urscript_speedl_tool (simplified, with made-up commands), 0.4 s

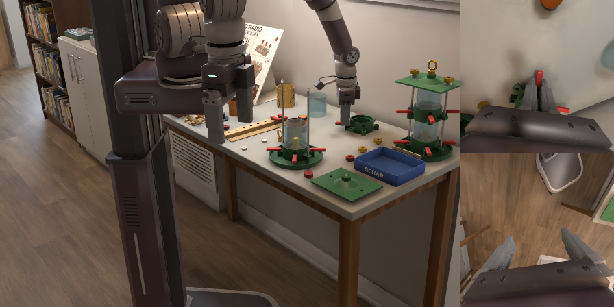R -19 355 887, 0 100 0, 50 -1 87, 94. L 342 654 1625, 1 100 1, 10 -1 99, 11. Base. Camera 686, -2 42 91, 100 6 0

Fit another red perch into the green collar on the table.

right: speedl(in_tool([0.001, -0.002, 0.000, 0.00, 0.00, 0.00]), a=5)
right: rq_move(0)
left: speedl(in_tool([0.001, -0.002, 0.013, 0.00, 0.00, 0.00]), a=5)
left: rq_move(255)
set_base([0.000, 0.000, 0.000])
